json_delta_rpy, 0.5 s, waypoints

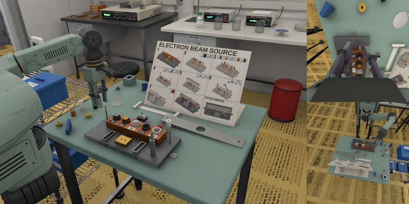R 661 189 122, 0 0 -100, 100 0 0, 34. Base. Camera 40 -482 595, 72 49 -49, 54 -84 -5

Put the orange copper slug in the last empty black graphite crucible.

{"arm": {"position": {"x": -9.8, "y": 153.4, "z": -25.9}, "rotation": {"roll": 0.3, "pitch": -0.3, "yaw": 0.0}}, "base": {"forward": 0.0, "left": -0.2, "turn_left": 0.0}}
